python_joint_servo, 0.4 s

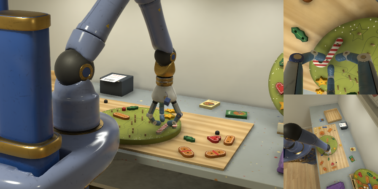R joints 19 34 1 121 -1 25 -107, 431 -122 48, 0 0 -100, 1 100 0, 28, tips 0 -23 132, 18 11 132, -18 11 132. Torso joints 540. Base. Camera -1008 -715 650, 86 41 -30, 43 -90 2
arm.servo_j([0.328, 0.602, 0.012, 2.104, -0.019, 0.434, -1.864])
arm.gripper.move(0.028)
arm.move_thumb(0.000, -0.023, 0.132)
arm.move_index(0.018, 0.011, 0.132)
arm.move_middle(-0.018, 0.011, 0.132)
torso.move(0.540)
base.move(0.000, 0.000, 0.000)

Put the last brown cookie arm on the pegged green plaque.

arm.servo_j([0.334, 0.579, 0.015, 2.101, -0.021, 0.463, -1.866])
arm.gripper.move(0.030)
arm.move_index(0.020, 0.011, 0.133)
arm.move_middle(-0.020, 0.012, 0.133)
